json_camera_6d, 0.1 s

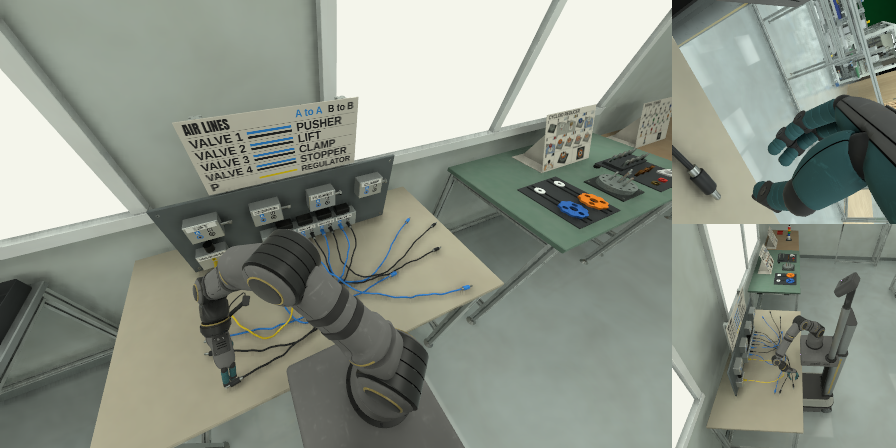R -273 364 560, -23 83 51, 49 55 -67, 24, tips 13 21 105, 20 57 105, 6 58 105. Base. Camera 759, 0 -69 -72
{"arm": {"position": [-0.273, 0.364, 0.560], "rotation": [0.839, -0.100, 0.534, 0.493, 0.553, -0.671], "gripper": 0.024, "thumb": [0.013, 0.021, 0.105], "index": [0.020, 0.057, 0.105], "middle": [0.006, 0.058, 0.105]}, "base": [0.000, 0.000, 0.000]}

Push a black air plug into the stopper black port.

{"arm": {"position": [-0.275, 0.405, 0.591], "rotation": [0.839, -0.100, 0.535, 0.493, 0.555, -0.670], "gripper": 0.024, "thumb": [0.013, 0.021, 0.104], "index": [0.020, 0.057, 0.105], "middle": [0.006, 0.058, 0.105]}, "base": [0.000, 0.000, 0.000]}
